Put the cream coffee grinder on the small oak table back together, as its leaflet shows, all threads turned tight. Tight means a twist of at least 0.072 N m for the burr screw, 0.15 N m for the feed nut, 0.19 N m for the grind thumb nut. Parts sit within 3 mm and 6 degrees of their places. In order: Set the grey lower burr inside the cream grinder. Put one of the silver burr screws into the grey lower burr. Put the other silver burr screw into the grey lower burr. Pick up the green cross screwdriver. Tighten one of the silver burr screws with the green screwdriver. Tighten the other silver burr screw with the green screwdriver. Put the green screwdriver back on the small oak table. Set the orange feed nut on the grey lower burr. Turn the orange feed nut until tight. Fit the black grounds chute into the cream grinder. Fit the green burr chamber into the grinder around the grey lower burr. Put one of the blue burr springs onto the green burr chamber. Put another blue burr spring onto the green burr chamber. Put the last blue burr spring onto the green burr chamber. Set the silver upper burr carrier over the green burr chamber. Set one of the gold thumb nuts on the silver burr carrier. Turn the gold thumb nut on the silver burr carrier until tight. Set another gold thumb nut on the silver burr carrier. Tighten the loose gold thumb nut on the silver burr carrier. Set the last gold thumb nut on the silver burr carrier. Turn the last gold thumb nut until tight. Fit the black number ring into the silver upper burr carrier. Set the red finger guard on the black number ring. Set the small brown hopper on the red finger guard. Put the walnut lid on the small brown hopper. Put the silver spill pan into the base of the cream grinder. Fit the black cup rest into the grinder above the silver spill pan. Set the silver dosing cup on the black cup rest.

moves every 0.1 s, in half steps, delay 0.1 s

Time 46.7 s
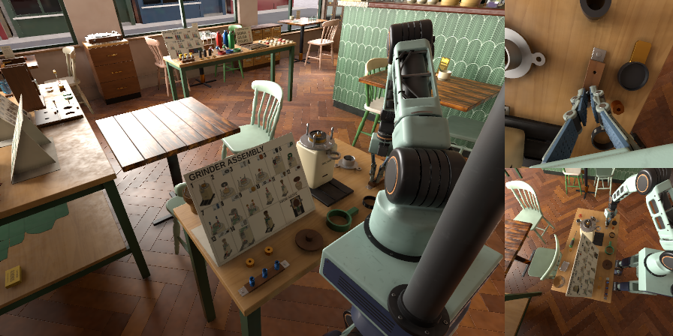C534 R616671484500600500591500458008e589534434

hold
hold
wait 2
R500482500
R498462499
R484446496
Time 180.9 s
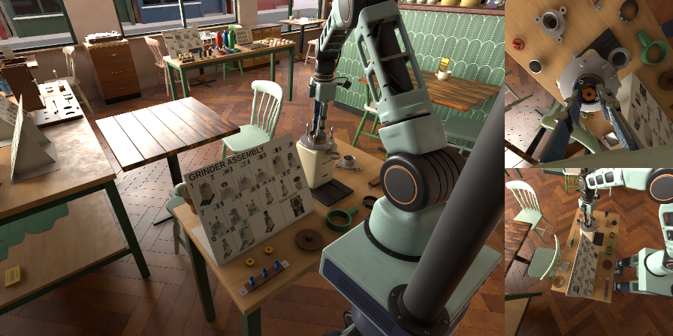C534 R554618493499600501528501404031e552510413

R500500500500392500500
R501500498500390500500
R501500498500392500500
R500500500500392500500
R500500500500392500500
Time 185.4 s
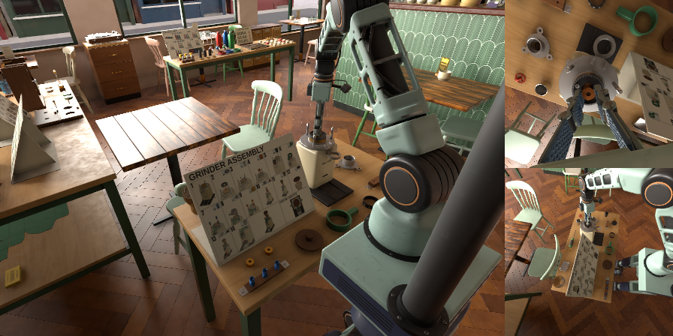C534 R554619493499600501482501402023e549511413

hold
hold
R503500499501510498500
R503500499501516498500
R503500499500514500500
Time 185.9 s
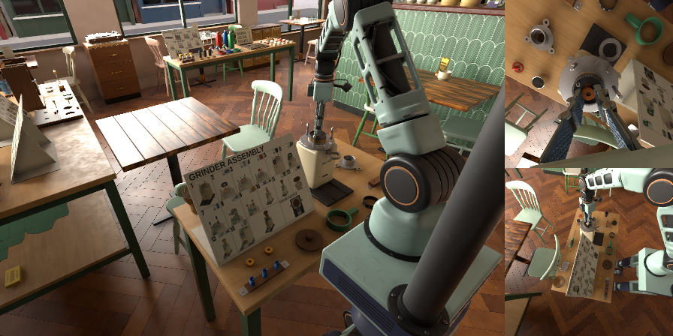C534 R554619493500600501485501401023e550510413

hold
hold
R503500499500502500510
hold
hold
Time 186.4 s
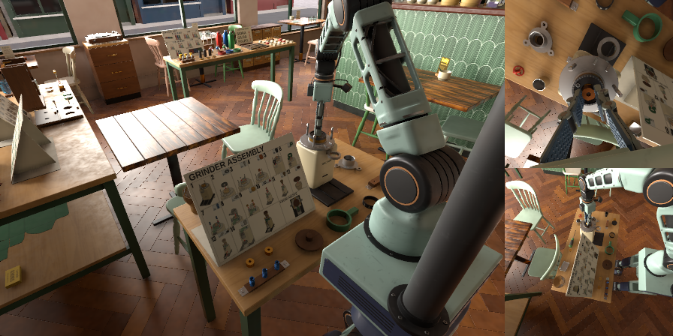C534 R554619493499600501481501402025e550510413

hold
hold
hold
R500478500498500499500
R504460500498498499529
R528470504498492499500
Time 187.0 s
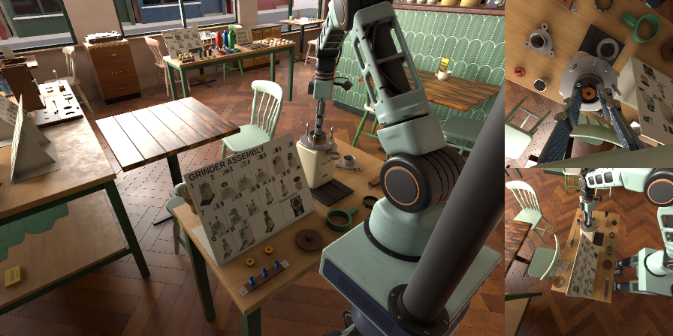C534 R554616493500600501481501402033e550510413

R556496510497486496500
R577522517497480496500
R591542517500474496500
R598550516501472494500
R598550516501472494500
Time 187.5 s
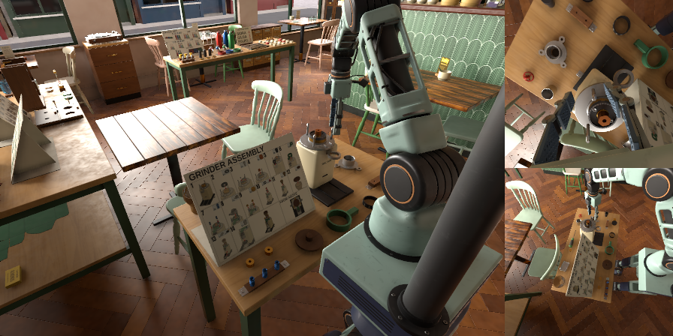C534 R573619496503600500499500400062e556512417

R596550520501474494500
R597550518501474494500
R597548518501474494500
R597548518503472495500
R597550518503472495500
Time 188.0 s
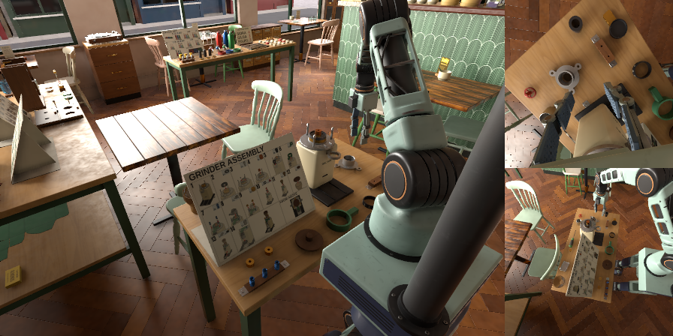C534 R600633502509600502524499403062e568521427

R597550518504474493500
R596550520504474493500
R596548520504474493500
R595548517505474496500
R589548516505474496500
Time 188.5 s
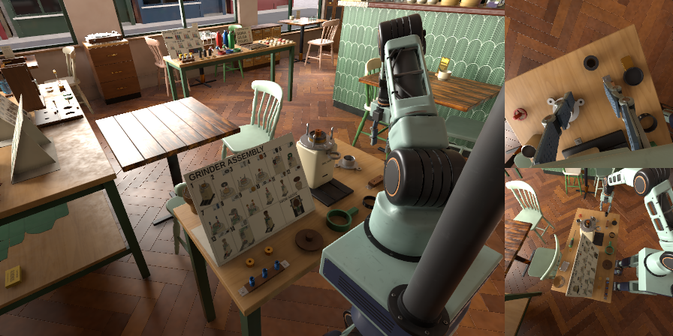C534 R627647507513599506548499412062e583532434

R562546511505482496500
R532542508504492497500
R509524505
hold
R498498499500500500500
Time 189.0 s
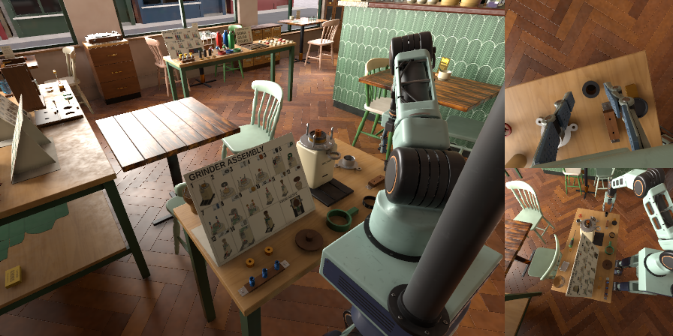C534 R638657510514599510558500418062e593542437

hold
hold
R503516499
R504532497
R504538497
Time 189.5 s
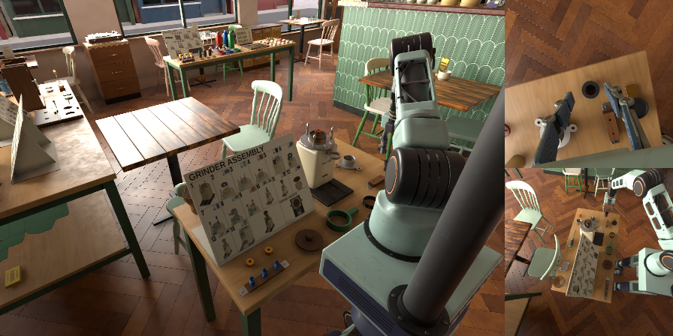C534 R639659509514599510558500419062e593542437

R503534499501498498500
R501528498
R500520500
R500510500
hold
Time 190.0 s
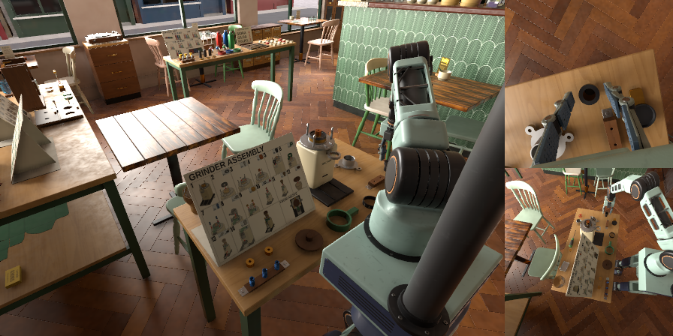C534 R639666509515598510559500419062e594547439

hold
R500500500500500500471
hold
hold
hold
hold
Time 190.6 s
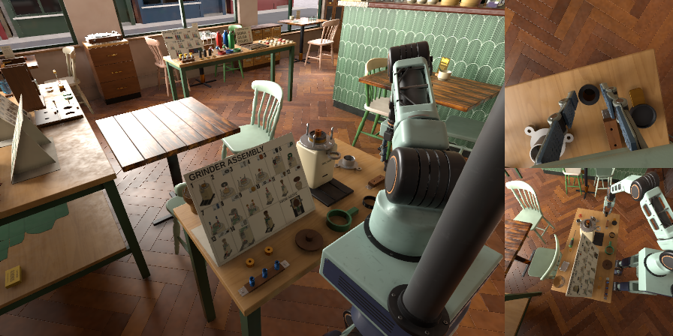C534 R639667509515598510559500419042e594548439

hold
hold
hold
R498480499500500500490
R493458496500496500500
R469444486500484500500
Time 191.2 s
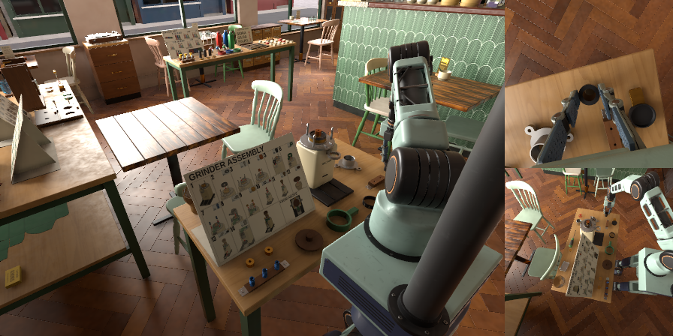C534 R639665509515598510559500419039e594546438

R444442474499470502500
R429438468499462502500
R426438465499460502500
R422438463497458501500
R421438464497458501500
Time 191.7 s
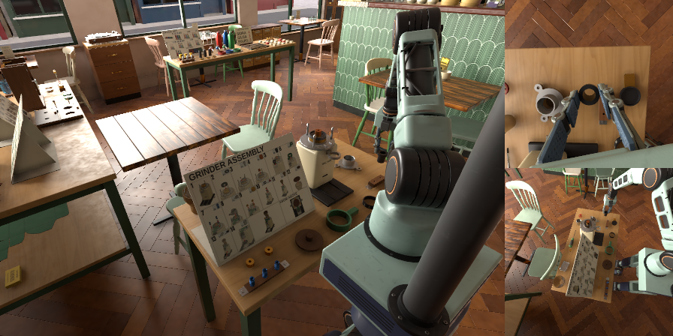C534 R624649502511598515579501438039e588526429

R421438464497458501500
R422436463499458502500
R424438464499458502500
R423438465497458501500
R423438465497458501500
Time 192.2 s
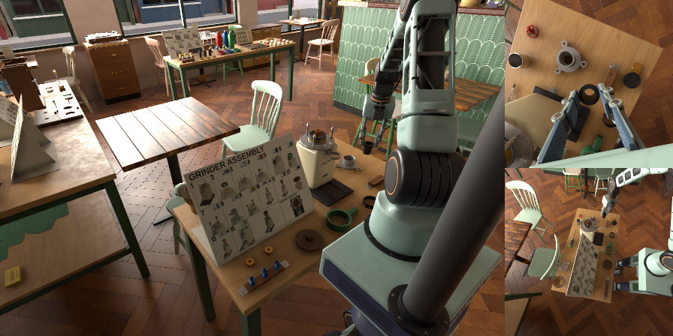C534 R603631491505598518597500474039e583507413

R420438464497458501500
R418444463499456502500
R416454462499456502500
R413474460499458502500
R416496462497462501500
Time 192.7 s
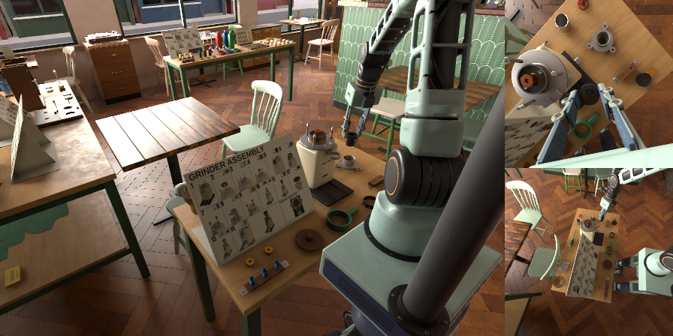C534 R580616481497598518599500515039e578496396

R444518474497474501500
R473530488499488502500
R491524495
hold
R500500500500500500500
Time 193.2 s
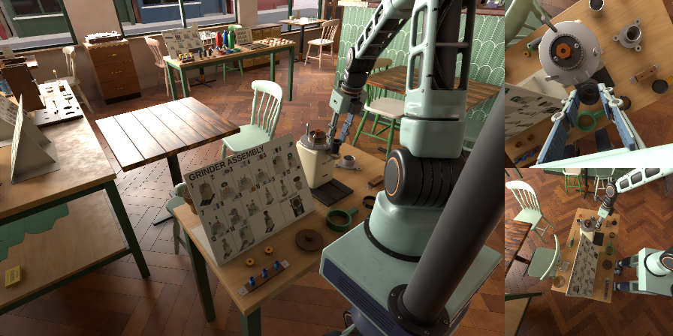C534 R567619474493598516594500535039e576495395

hold
R502500501
R502504501
R502508501501500498500
R502512501
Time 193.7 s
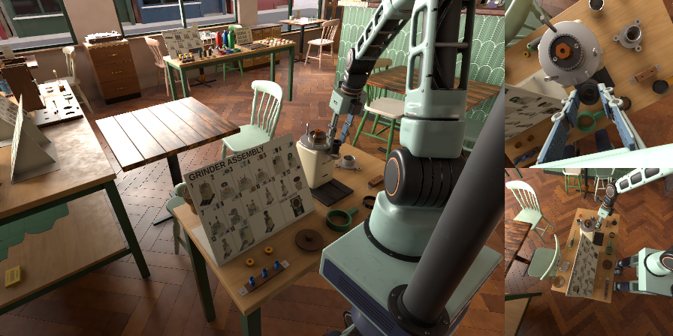C534 R567620475494598517594500535039e576496395

R500512500
R500510500
R500510500
R500512500
R500512500
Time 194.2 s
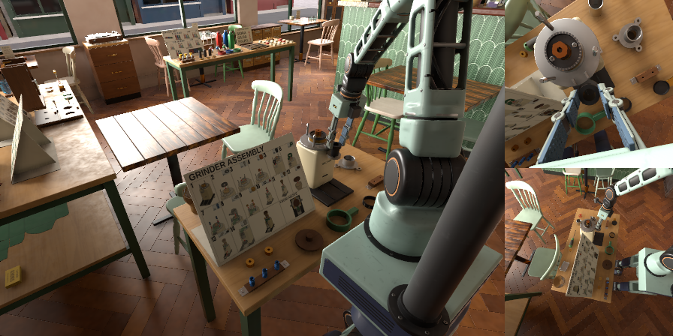C534 R568623475494598517594500535039e576496397

R500510500
R500510500
R500510500
R500512500
R500512500
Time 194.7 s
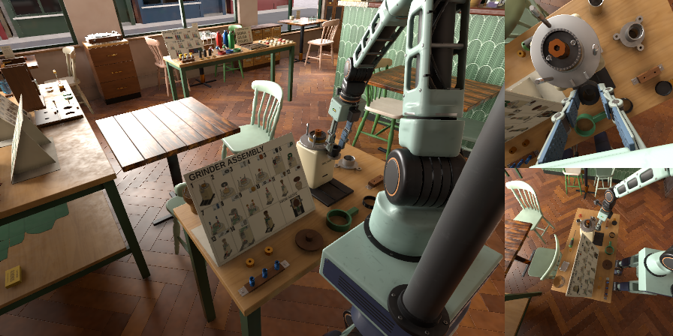C534 R568626475494598517594500535039e576497399

R500510500
R500508500
R500510500
R500508500
R500508500
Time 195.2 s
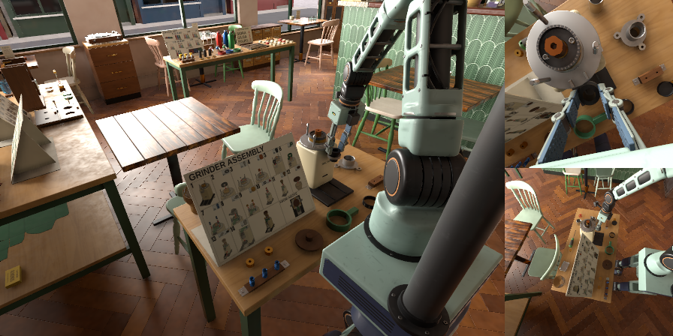C534 R568629475494598517594499535039e576498401

R500506500
R500506500
hold
hold
R500500500500500500510
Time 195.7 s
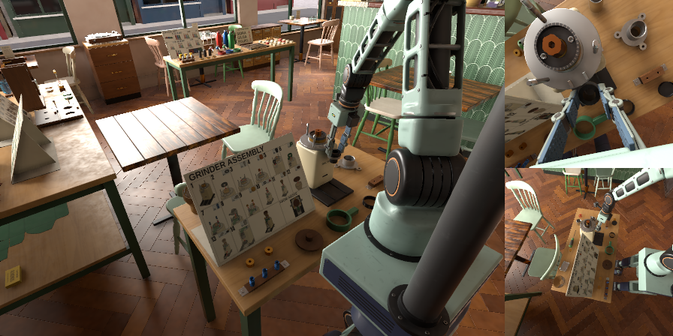C534 R568630475494598517594499535039e576499401

hold
hold
hold
hold
hold
R502480496
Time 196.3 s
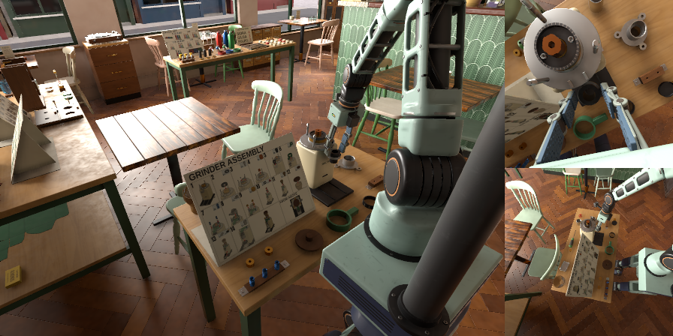C534 R568630475494598517594499535049e576499401

R502464488499498502540
R501474464497486501540
R499500443494472499540
R496526423493460496540
R495546413491454495540
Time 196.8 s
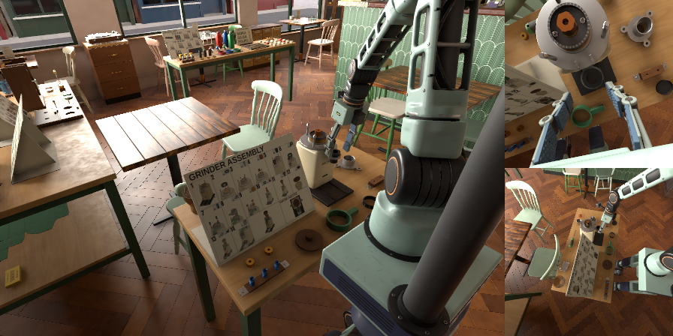C534 R568627465492599513587500549074e577495395

R496560411491450495500
R498566419492450493500
R498574424493450492500
R496578427493450492500
R498578433493452492500
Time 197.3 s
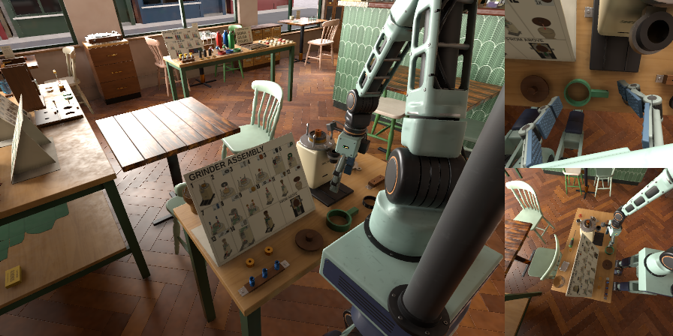C534 R567645442495600503555500583108e579497398

R497576437495456493500
R498562458498472495500
R500544479499488497500
R501524494499496497500
hold
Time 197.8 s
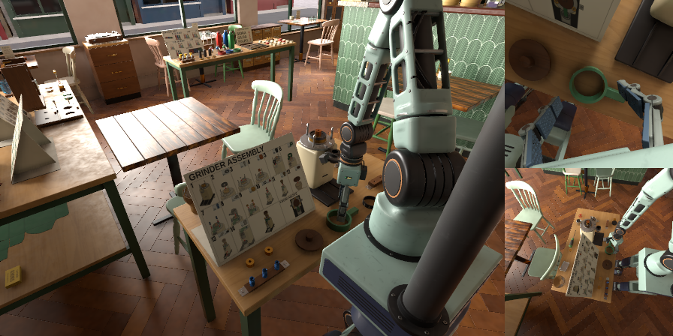C534 R567662431500600500529501596108e573506412

R500500500500500500500
hold
R500500500
R498502499
R497514501
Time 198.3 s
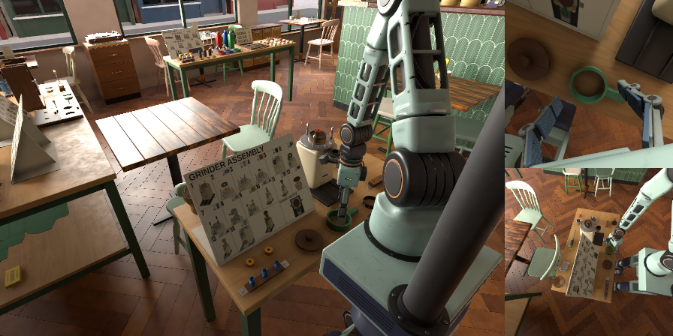C534 R567662431500600500529500596108e572506413

R497528501500502500500
R497536501
R497538501500502500500
R499536502
R500532500
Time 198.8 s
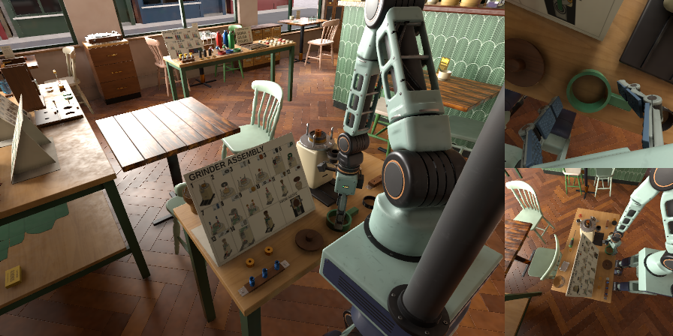C534 R566671431500600499531501595108e569513420

R500524500
R500516500
R500508500
hold
hold
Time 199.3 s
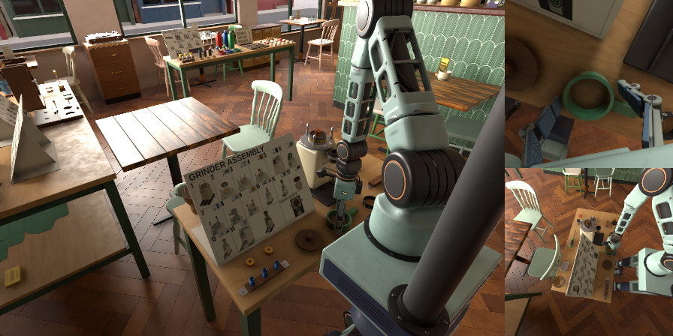C534 R566676431500600500531500595108e566518424

R500500500501500498466
hold
hold
hold
hold
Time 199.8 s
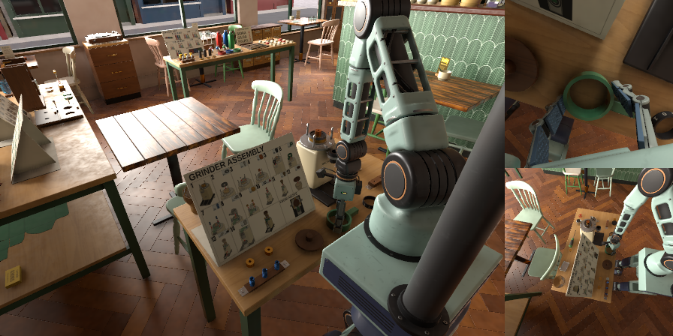C534 R566676431501600500531500595084e565518424

hold
hold
hold
R500480500
R498458504499504502500
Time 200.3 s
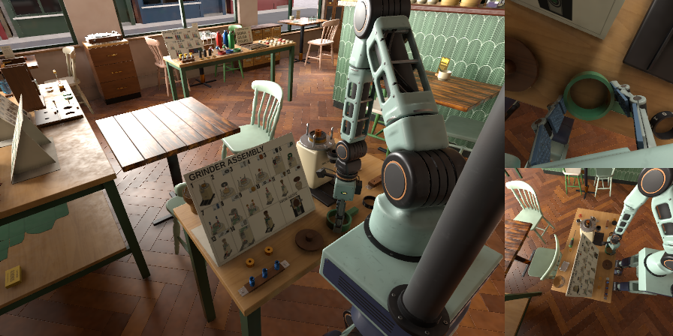C534 R566675431501600500531500595084e565518424

R499434515500518500500
R496420529500530500500
R493408539500538500500
R493404542500542500500
R493404542500542500500
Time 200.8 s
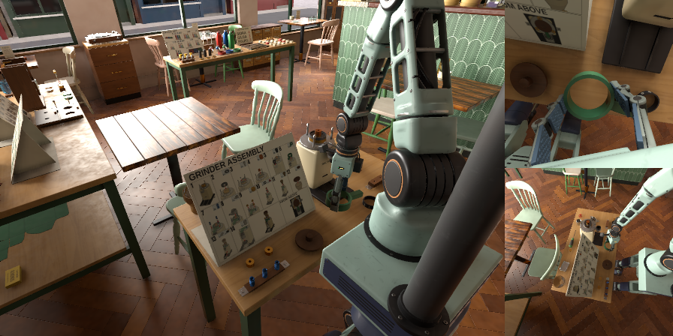C534 R565654438500600500553500585084e571504409

R491404545500542500500
R491406545500542500500
R492406544500544500500
R493404542500544500500
R492406544500542500500
